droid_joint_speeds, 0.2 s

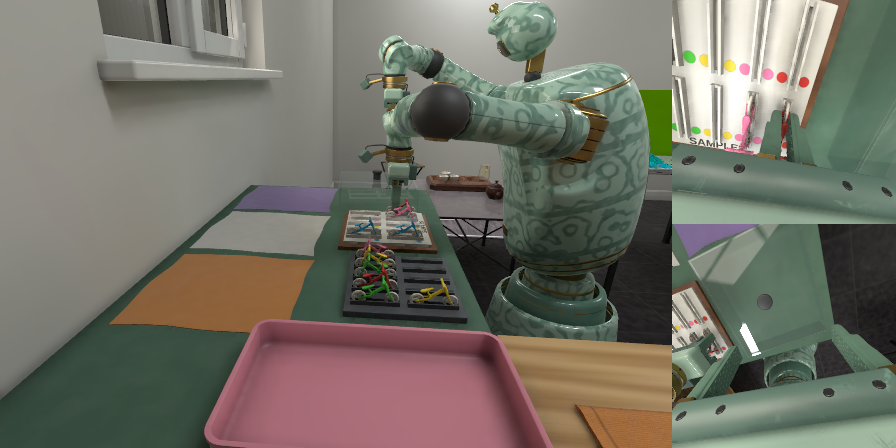R joints 139 25 -98 101 -98 110 -141, 494 -75 198, 0 0 -100, 0 -100 0, 110. L joints 120 37 -103 121 123 -95 115, 466 128 38, 1 -1 -100, 8 -100 1, 8. Torso joints 151. Base. Camera 441 1092 346, 17 -92 -35, -98 -18 1

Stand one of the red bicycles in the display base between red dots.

[0.00, 0.00, 0.00, 0.00, 0.00, 0.00, 0.00, 0.00, 0.01, 0.01, 0.00, 0.01, 0.01, 0.00, 0.00, 0.83, 0.000, 0.000, 0.000, 0.00]
